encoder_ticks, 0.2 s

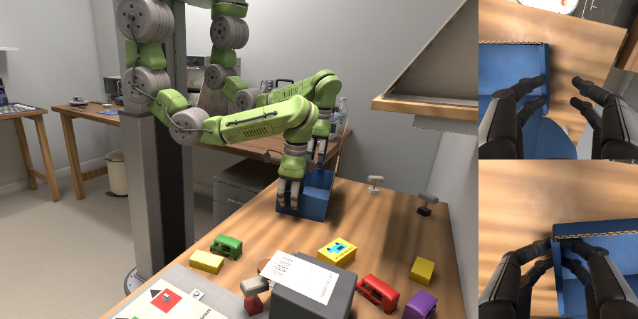R joints -14 -4 44 69 129 139 44, 492 -88 819, -1 3 -100, -13 99 3, 3, tips 18 -12 145, 18 7 145, -18 8 145, -18 -10 146. L joints -7 -15 64 63 119 148 46, 484 149 873, 0 1 -100, -16 99 1, 40, tips 19 28 147, 18 -28 147, -18 -27 147, -18 28 147. Torso joints 697. Base. Camera 732 -762 1199, -49 80 -34, 85 53 3
1888,2001,2546,2829,3513,3624,2551,3,18,-12,145,18,7,145,-18,8,145,-18,-10,146,1967,1882,2781,2766,3405,3734,2570,40,19,28,147,18,-28,147,-18,-27,147,-18,28,147,697,0,0,2048

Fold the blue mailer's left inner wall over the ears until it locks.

1888,2002,2546,2828,3512,3624,2550,0,17,12,131,19,-23,127,-17,-22,128,-17,30,115,1965,1880,2757,2784,3419,3717,2590,40,19,28,147,18,-28,147,-18,-28,147,-18,27,146,697,0,0,2048
